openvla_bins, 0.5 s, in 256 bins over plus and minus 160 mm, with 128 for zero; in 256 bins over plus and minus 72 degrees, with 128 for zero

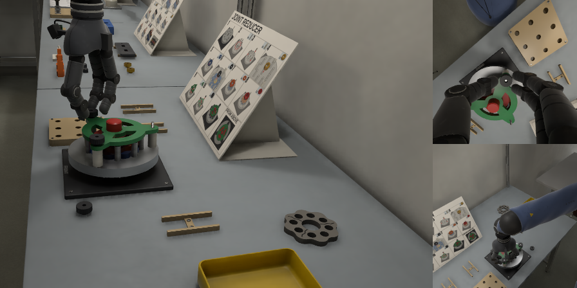R -255 -77 931, -8 91 41, 37 -36 86, 27, tips 0 -25 177, 15 24 178, -15 25 178. Base. Camera 450, 8 -91 -41

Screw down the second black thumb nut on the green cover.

130 128 128 136 45 91 45 128 128 128 128 128 128 128 128 128 128 128 128
